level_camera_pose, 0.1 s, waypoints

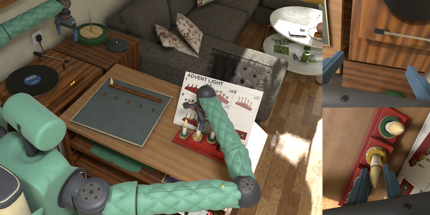R 269 1212 1164, 0 100 0, -20 0 98, 26. L -482 1070 1708, 0 100 0, -87 0 49, 110. Camera 1361, 4 69 73, 100 -6 0
R567803541500600500480500598026 L380768677500600500413500549110

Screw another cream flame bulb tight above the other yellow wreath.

R567803541500600500465501594026 L379768677500600500413500549110
